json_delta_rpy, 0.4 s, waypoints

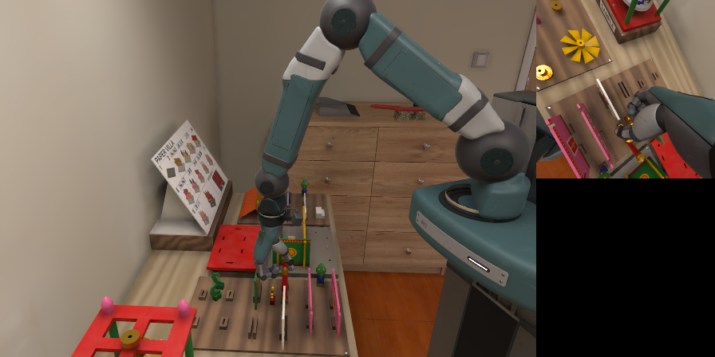R 350 -233 150, -60 3 -80, 80 -5 -60, 10, tips 16 40 125, 22 64 94, 5 66 99. Base. Camera 642 480 745, -30 -86 -42, -94 33 -1

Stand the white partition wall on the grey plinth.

{"arm": {"position": {"x": 9.9, "y": 44.7, "z": -21.7}, "rotation": {"roll": 0.0, "pitch": 0.0, "yaw": -17.9}, "grip": 0.10, "thumb": {"thumb_x": 0.0, "thumb_y": 0.3, "thumb_z": 0.0}, "index": {"index_x": 0.0, "index_y": 0.0, "index_z": 0.6}, "middle": {"middle_x": 0.0, "middle_y": -0.2, "middle_z": 0.4}}}
